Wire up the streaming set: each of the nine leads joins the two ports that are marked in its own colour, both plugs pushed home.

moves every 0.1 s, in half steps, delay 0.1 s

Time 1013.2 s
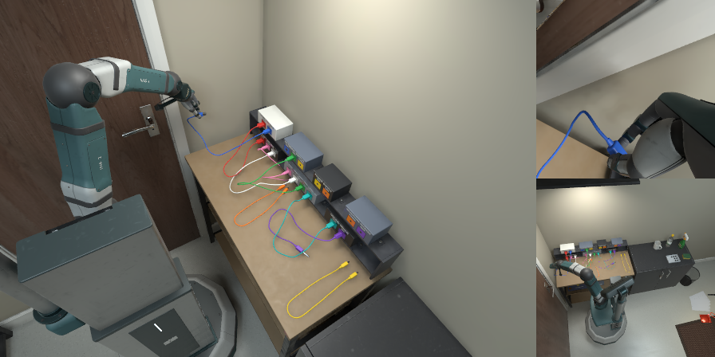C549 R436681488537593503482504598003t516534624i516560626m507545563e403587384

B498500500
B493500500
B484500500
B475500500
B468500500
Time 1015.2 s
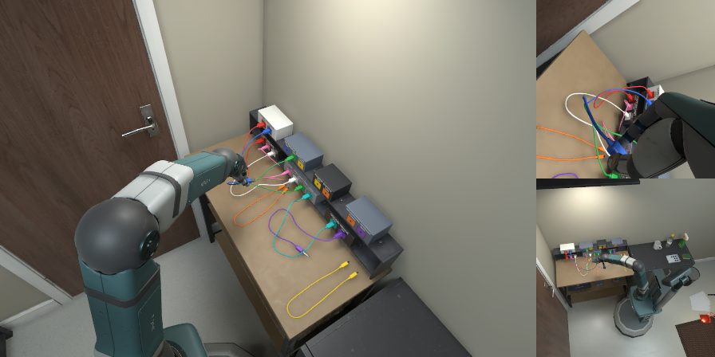C549 R491681399537593503481504598003t516534624i516560626m507545563e458587295

B453500500
B460500500
B467500500
B475500501
B483500501
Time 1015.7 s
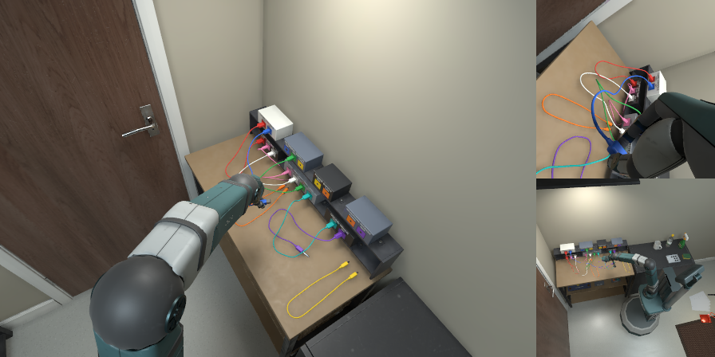C549 R502681380537593503481504598003t516534624i516560626m507545563e468587278

B492500500
hold
hold
hold
hold
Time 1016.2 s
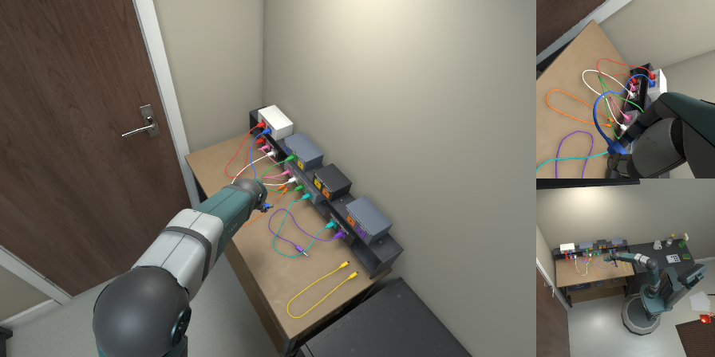C549 R502681380537593503481504598003t516534624i516560626m507545563e469587276

hold
hold
hold
hold
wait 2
R484508515500496500500
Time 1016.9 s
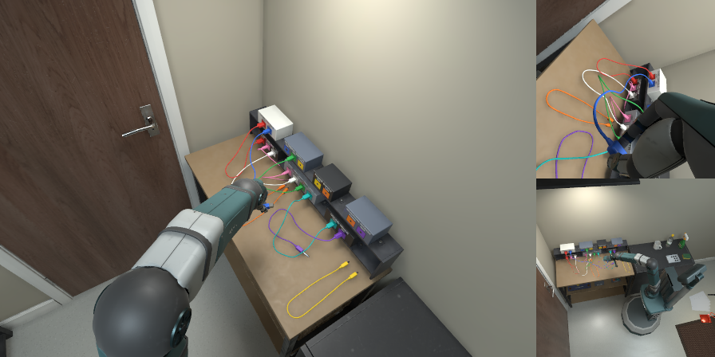C549 R502681380537593503481504598003t516534624i516560626m507545563e469587276

R467518532501494502500
R455530544501494504500
R447536549500496507500
R443546555500498510500t501510497
R440556560501502512500
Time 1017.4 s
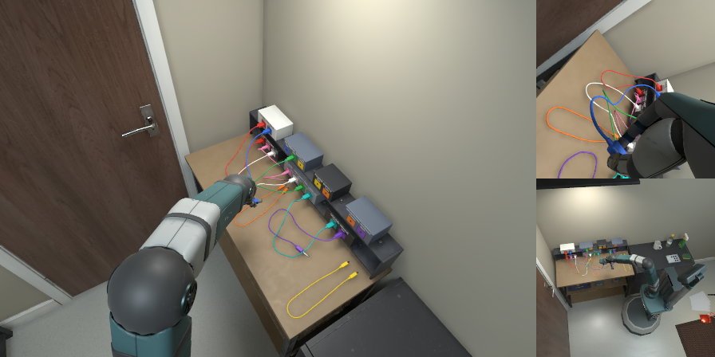C549 R491689391533594505477503597003t516534624i516560626m507545563e469592287

R440564560501506514500t501512497i502489497
R442568556502508516500t501513496i502487496
R447572552502510516500t501515495i502485495
R450576550499510516500t501516494i502483494
R455582546499510516500t502517493i503482493
